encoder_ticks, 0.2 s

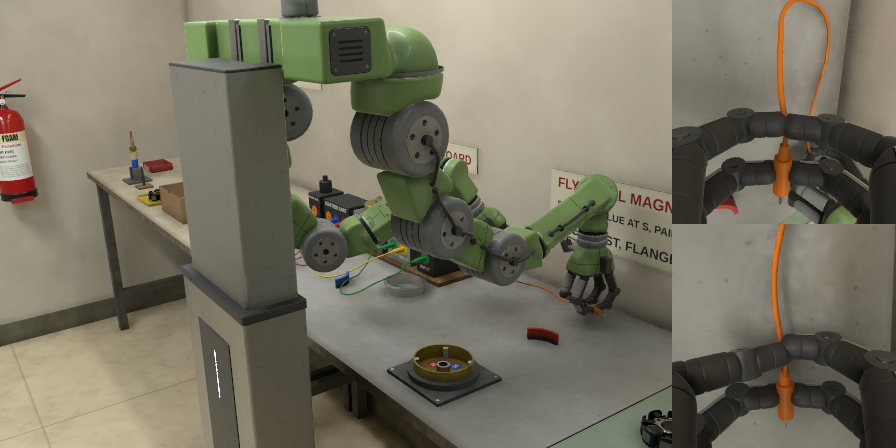R joints -5 23 23 59 132 132 147, 598 -148 22, 0 0 -100, 99 -17 0, 0, tips 15 -2 128, 18 5 132, -18 11 129, -18 -10 129. L joints -19 -16 45 91 154 106 -24, 529 12 94, 46 -29 -84, 85 -12 51, 0, tips 18 5 128, 18 -4 129, -18 -11 128, -18 10 128. Torso joints 670. Base. Camera -535 -1055 673, 48 82 -30, 85 -52 -5
1986,2312,2306,2723,3546,3553,3716,0,15,-2,128,18,5,132,-18,11,129,-18,-10,129,1834,1863,2562,3084,3799,3250,1771,0,18,5,128,18,-4,129,-18,-11,128,-18,10,128,670,0,0,2048

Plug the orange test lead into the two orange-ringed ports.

1979,2251,2387,2766,3482,3625,3604,0,19,21,106,18,-34,89,-18,-26,95,-18,27,95,1846,1821,2577,3141,3779,3270,1847,0,18,-18,108,18,29,94,-18,23,98,-18,-25,96,670,0,0,2048
